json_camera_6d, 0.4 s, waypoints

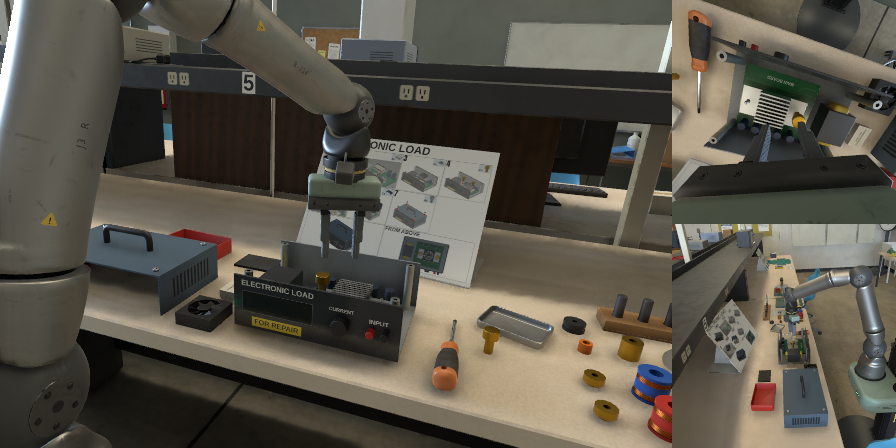R 7 42 723, -5 95 30, -100 -3 -7, 38. Base. Camera 388, 6 -95 -30
{"arm": {"position": [0.007, 0.042, 0.723], "rotation": [0.059, 0.305, -0.950, -0.997, -0.032, -0.072], "gripper": 0.038}, "base": [0.000, 0.000, 0.000]}

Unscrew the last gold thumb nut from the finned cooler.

{"arm": {"position": [-0.019, 0.038, 0.730], "rotation": [-0.197, 0.289, -0.937, -0.979, -0.114, 0.171], "gripper": 0.038}, "base": [0.000, 0.000, 0.000]}
